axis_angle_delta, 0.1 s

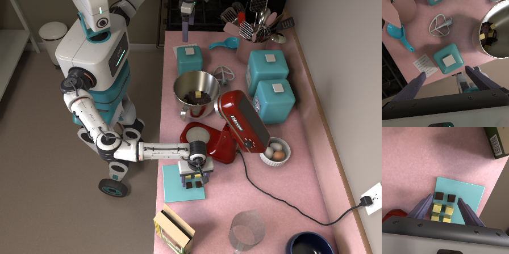R 574 -392 44, 0 0 -100, -93 -38 0, 81. L 390 288 268, 0 0 -100, 0 -100 0, 128. Base. Camera 634 -901 1186, -10 56 -82, 98 22 3

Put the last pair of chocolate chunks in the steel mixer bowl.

right position: 0.1 -0.1 -1.9; rotation: 0.52 0.46 0.72 0.6
left position: 0.0 0.0 0.0
